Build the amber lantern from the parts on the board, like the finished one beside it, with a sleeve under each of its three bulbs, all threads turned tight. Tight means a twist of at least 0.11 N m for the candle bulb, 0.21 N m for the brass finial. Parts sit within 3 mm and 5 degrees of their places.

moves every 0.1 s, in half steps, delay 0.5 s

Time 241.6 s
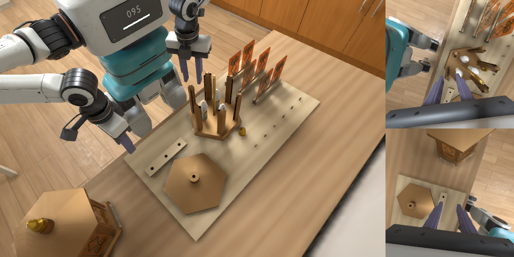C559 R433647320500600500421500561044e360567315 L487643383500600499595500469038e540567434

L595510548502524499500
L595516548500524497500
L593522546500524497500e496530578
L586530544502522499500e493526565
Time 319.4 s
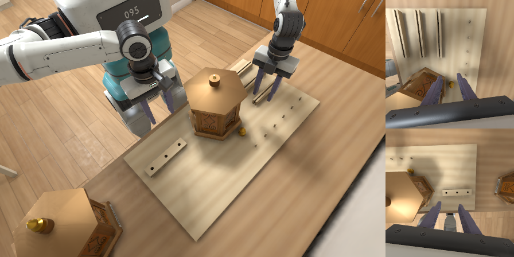C559 R461637338500600500417500444054e389562316 L548662373490599491574501432046e552581453

L473536460501594504500e456524411
L473534463501586504500e453528419
R501498502e501494502 L475528471500558503500
L483522483500528500500
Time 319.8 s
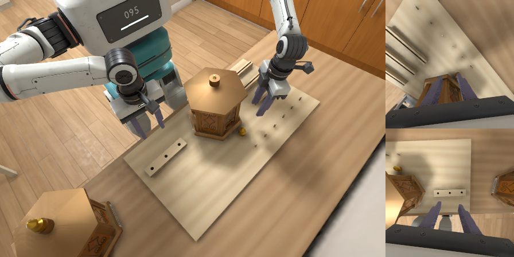C559 R453646333500600500417500444054e382567313 L543668364482598500505501400046e549587438

L491512492500510500500
hold
hold
hold
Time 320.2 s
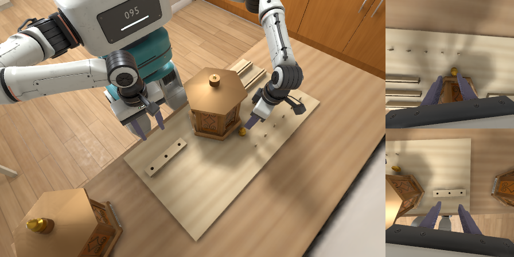C559 R453647332500600500417500444054e382568313 L537676355482597514439500421046e540594418

hold
hold
L497514500
L494532502499500498500
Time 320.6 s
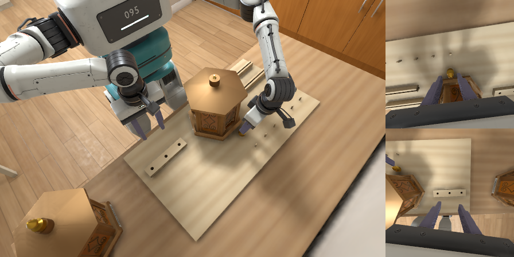C559 R453647332500600500417500444054e382567313 L534679353483597517429500430046e537596414

L490552506
L488562511
L492550509
L497532505
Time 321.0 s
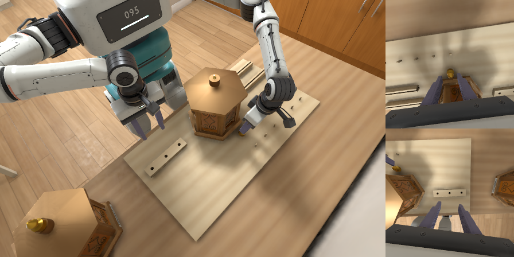C559 R453647333500600500417500444054e382567313 L534679353483597517429500430046e537596414

L497514503
hold
hold
hold
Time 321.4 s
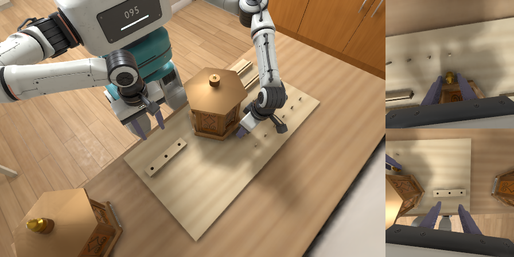C559 R453647333500600500417500444054e382567313 L532691354484597517429500430046e537601414

L502500499500500500478
hold
hold
hold
hold
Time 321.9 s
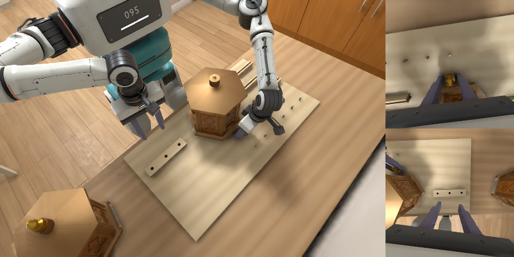C559 R453647333500600500417500444054e382567313 L532693355484597517429500430046e537603414

hold
L500496500500500500494
L502480499
L503456497
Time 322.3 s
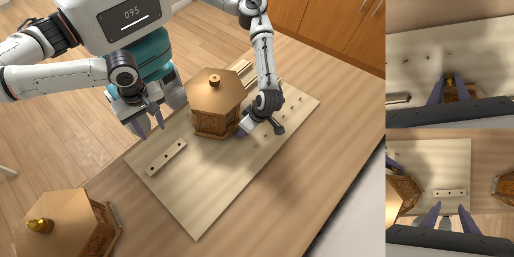C559 R453647333500600500417500444054e382567313 L532693355484597517429500430029e537604414

L509424495498498501500e510456505
L513400491501494502500
L515388490501484502500
L509390492500474500500
L503388495500458500500e509444519
L496388495501444502500e507440523
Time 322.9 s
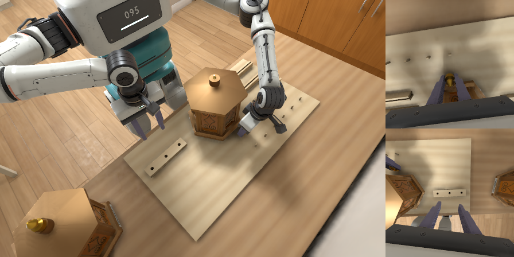C559 R453647332500600500417500444054e382567313 L532689354484597516429500430029e537601415

L490392498501426502500e513446536
L486400499500408500500e518446548
L481416503500400500500e519450558
L478430506501398502500e514454559
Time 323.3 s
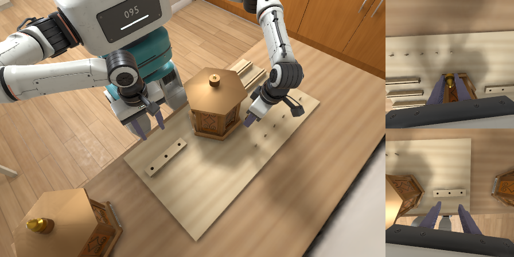C559 R453647332500600500417500444054e382567313 L535665352482597514438500422029e539590417

L478444508501396502500e510456557
L477452510501396502500e505456557
L475462511500396503500e498454549
L476468513500396503500e492454539
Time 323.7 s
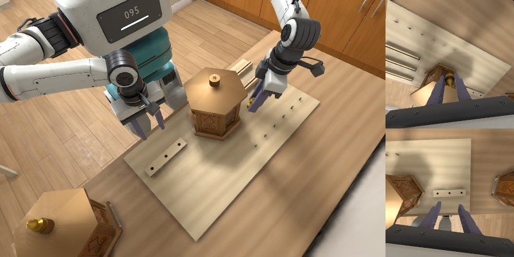C559 R453647332500600500417500444054e382567313 L533641352477597502489499401029e542577425

L476472515501396502500e485452529
L475478517501394502500e476448518
L475484520501394502500e470446508
L474486522501396502500e463446500
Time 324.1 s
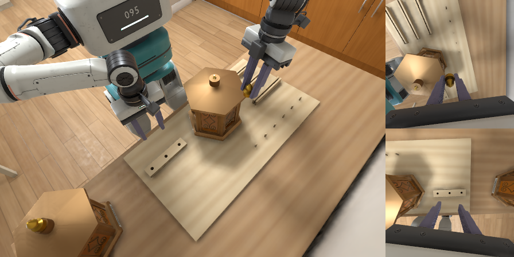C559 R453647333500600500417500444054e382567313 L528628353483597485563499423029e544566438

L474490522501396502500e457444490
L473494526500396500500e450446482
L471498528500396500500e446450478
L468502530498396501500e444456475
